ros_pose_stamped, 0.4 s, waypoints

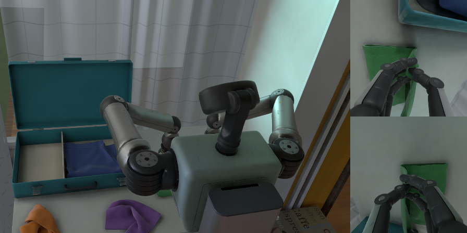R 499 -177 97, 25 -9 -96, -97 -1 -25, 1, tips 0 -6 144, 23 -9 140, 0 13 147, -23 -3 144. L 509 28 83, 25 0 -97, 97 1 25, 2, tips 0 8 145, 23 8 140, 0 -11 147, -23 2 144. Base. Camera -677 455 1320, 75 -29 -59, -26 -96 13
right_pose: {position: {x: 0.4995, y: -0.1770, z: 0.0972}, orientation: {x: -0.702, y: 0.700, z: -0.121, w: 0.058}}
right_gripper: {position: 0.0007}
right_thumb: {thumb_x: 0.0000, thumb_y: -0.0057, thumb_z: 0.1442}
right_index: {index_x: 0.0230, index_y: -0.0088, index_z: 0.1399}
right_middle: {middle_x: 0.0000, middle_y: 0.0127, middle_z: 0.1475}
right_ring: {ring_x: -0.0230, ring_y: -0.0032, ring_z: 0.1436}
left_pose: {position: {x: 0.5091, y: 0.0282, z: 0.0827}, orientation: {x: 0.698, y: 0.705, z: 0.085, w: 0.089}}
left_gripper: {position: 0.0019}
left_thumb: {thumb_x: 0.0000, thumb_y: 0.0081, thumb_z: 0.1446}
left_index: {index_x: 0.0230, index_y: 0.0083, index_z: 0.1404}
left_middle: {middle_x: 0.0000, middle_y: -0.0114, middle_z: 0.1469}
left_ring: {ring_x: -0.0230, ring_y: 0.0021, ring_z: 0.1445}
base: {forward: 0.0000, left: 0.0000, turn_left: 0.000}

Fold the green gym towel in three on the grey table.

right_pose: {position: {x: 0.4653, y: -0.1771, z: 0.0734}, orientation: {x: -0.693, y: 0.689, z: -0.179, w: 0.112}}
right_gripper: {position: 0.0000}
right_thumb: {thumb_x: 0.0000, thumb_y: 0.0190, thumb_z: 0.1283}
right_index: {index_x: 0.0230, index_y: -0.0096, index_z: 0.1394}
right_middle: {middle_x: 0.0000, middle_y: -0.0087, middle_z: 0.1387}
right_ring: {ring_x: -0.0230, ring_y: -0.0101, ring_z: 0.1397}
left_pose: {position: {x: 0.4822, y: 0.0288, z: 0.0639}, orientation: {x: 0.688, y: 0.697, z: 0.143, w: 0.144}}
left_gripper: {position: 0.0000}
left_thumb: {thumb_x: 0.0000, thumb_y: -0.0179, thumb_z: 0.1285}
left_index: {index_x: 0.0230, index_y: 0.0096, index_z: 0.1397}
left_middle: {middle_x: 0.0000, middle_y: 0.0070, middle_z: 0.1391}
left_ring: {ring_x: -0.0230, ring_y: 0.0121, ring_z: 0.1387}
base: {forward: -0.0001, left: 0.0000, turn_left: 0.000}
